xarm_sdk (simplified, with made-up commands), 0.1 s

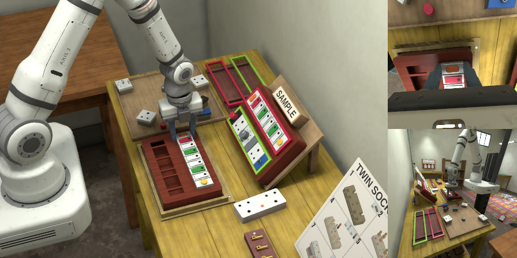R 458 149 57, 0 0 -100, 100 0 0, 42. Base. Camera 177 -1162 1225, 18 74 -65, 96 -28 -6
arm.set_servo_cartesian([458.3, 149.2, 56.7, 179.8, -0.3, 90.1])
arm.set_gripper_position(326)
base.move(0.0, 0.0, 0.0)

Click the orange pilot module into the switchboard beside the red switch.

arm.set_servo_cartesian([458.5, 149.3, 57.4, 180.1, 0.1, 90.1])
arm.set_gripper_position(403)
base.move(0.1, 0.0, 0.0)
